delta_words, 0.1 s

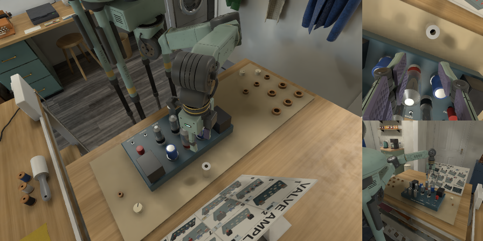R -4 474 306, -1 100 1, -54 1 -84, 44. Base. Camera 655, -9 77 63, 99 12 0

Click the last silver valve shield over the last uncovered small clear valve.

R right 14 down 45 near 27 tipnear 1 ccw 4 tipright 1 B500500500
